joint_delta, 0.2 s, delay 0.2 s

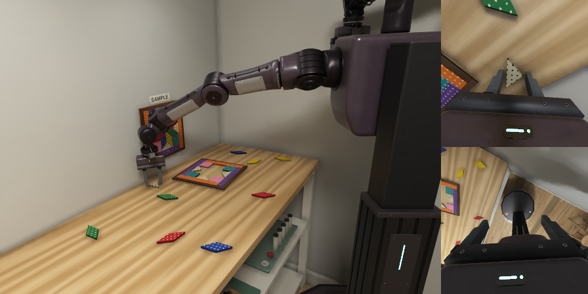R joints 165 12 -109 108 -57 68 -164, 306 27 471, 0 0 -100, 0 -100 0, 110. L joints 55 77 -117 25 -44 47 82, 209 800 17, 0 -1 -100, -34 94 -1, 44. Torso joints 763. Base. Camera -807 433 528, 94 8 -33, 7 -100 -4

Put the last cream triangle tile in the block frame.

L498495496491501508501456 B500500500
